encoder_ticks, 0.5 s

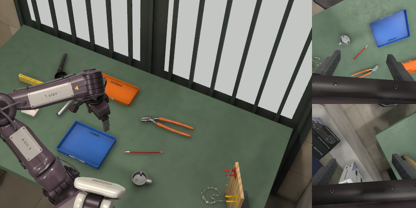R joints -26 132 28 111 -71 33 137, 443 -320 321, 0 0 -100, 0 100 0, 110. L joints 19 135 -9 121 -74 44 114, 333 416 395, 3 -2 -100, 4 100 -2, 92. Torso joints 783. Camera -150 -435 1770, 40 45 -80, 77 -63 3
1755,3549,2372,3314,1242,2418,3603,110,2262,3589,1948,3423,1202,2548,3350,92,783

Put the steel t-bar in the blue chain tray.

1752,3550,2372,3311,1243,2418,3602,110,2536,3475,1676,3518,1367,2432,3180,60,783
